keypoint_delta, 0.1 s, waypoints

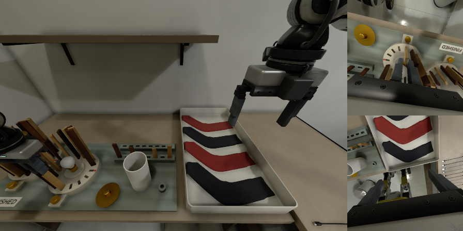R 203 171 221, 0 100 0, 100 0 -2, 110. L -439 364 207, 0 100 0, -100 0 2, 13. Base. Camera 546, 0 58 82, 100 0 0

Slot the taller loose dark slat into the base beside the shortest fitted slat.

R500500500 L524483516491500504509500495 B500500500
